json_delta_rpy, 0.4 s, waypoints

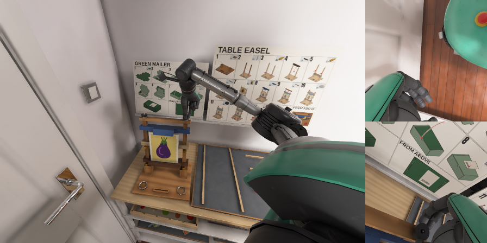R 484 -370 1163, -17 17 -97, 57 -79 -24, 24, tips 14 26 125, 24 66 125, 6 64 125, -10 42 56, -22 42 51. L 4 360 482, -68 16 -72, -73 -9 67, 25, tips 15 -27 124, 21 -67 126, 4 -66 125, -12 -68 122, -27 -70 109. Base. Head -36 31. Camera 83 -53 1450, 68 -50 -53, -59 -81 1

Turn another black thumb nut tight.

{"right": {"position": {"x": 0.6, "y": -0.1, "z": 0.9}, "rotation": {"roll": 0.2, "pitch": 0.3, "yaw": 0.1}, "grip": 0.31, "thumb": {"thumb_x": -0.3, "thumb_y": -2.5, "thumb_z": -0.9}, "index": {"index_x": -0.1, "index_y": 3.5, "index_z": 0.0}, "middle": {"middle_x": 0.0, "middle_y": 3.5, "middle_z": 0.0}, "ring": {"ring_x": -0.1, "ring_y": -1.1, "ring_z": -0.1}, "little": {"little_x": 0.4, "little_y": 0.0, "little_z": 0.0}}, "left": {"position": {"x": 0.0, "y": 0.1, "z": 0.1}, "thumb": {"thumb_x": 0.1, "thumb_y": 0.2, "thumb_z": 0.0}, "index": {"index_x": 0.0, "index_y": 0.1, "index_z": -0.8}, "middle": {"middle_x": 0.0, "middle_y": 0.7, "middle_z": 0.1}, "little": {"little_x": 0.0, "little_y": -0.6, "little_z": 0.2}}, "head": {"pan": 0.1, "tilt": 0.0}}
